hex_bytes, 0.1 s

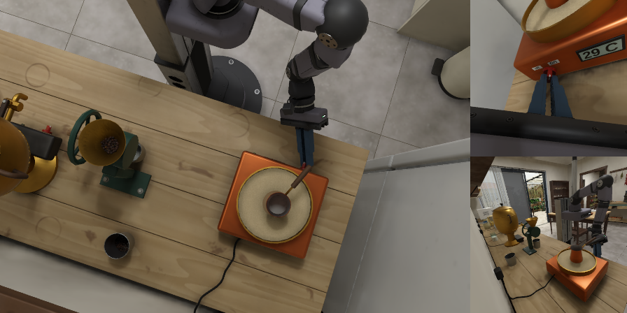R 211 1064 82, 15 49 -86, -73 64 24, 9. Camera 1104, 0 100 9, 100 0 0

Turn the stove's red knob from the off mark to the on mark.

800800800800800800C96
